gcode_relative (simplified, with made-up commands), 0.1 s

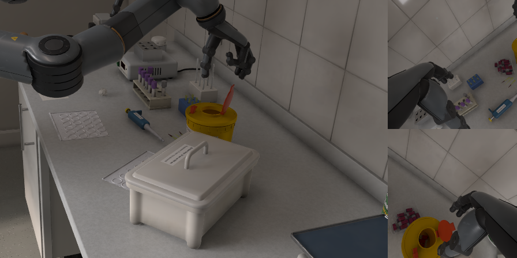R 738 -242 242, -5 4 -100, 100 -2 -5, 72, tips 17 2 124, 28 91 124, 6 91 124, -13 40 66. L 625 90 302, 0 0 -100, -100 0 0, 96, tips 17 13 122, 29 -106 123, 6 -107 125, -18 -107 121. Camera 170 -1308 652, 39 82 -42, 92 -39 8

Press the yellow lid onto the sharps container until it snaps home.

T1 G91 G1 X-4.6 Y4.5 Z-1.3 A-0.2 B-0.5 C6.7 S72.6
